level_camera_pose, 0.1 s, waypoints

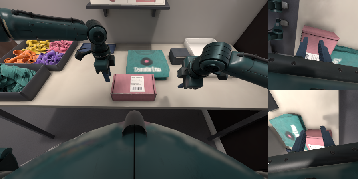R 208 361 332, -1 90 43, -2 43 -90, 40. L -125 375 371, 1 100 1, -1 -1 100, 28. Base. Head 0 52. Camera 530, 0 79 62, 100 0 0
R552590333499590543498543410040 L469594343501600501499499600028 B500500500 E500500

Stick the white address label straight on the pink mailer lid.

L462592342500600501499499600028 E505498
